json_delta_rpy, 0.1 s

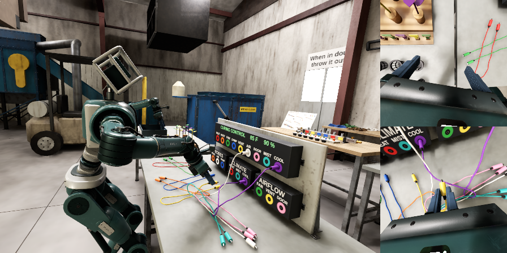R 440 -376 114, 61 -2 -79, -4 -100 0, 14. L 395 386 223, 36 -9 -93, -25 -97 0, 110. Base. Camera 77 -1038 469, 35 92 -16, 94 -35 5

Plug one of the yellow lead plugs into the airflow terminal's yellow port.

{"right": {"position": {"x": 1.0, "y": -21.0, "z": -1.4}, "rotation": {"roll": 0.0, "pitch": -0.2, "yaw": 0.3}, "grip": 0.00}}
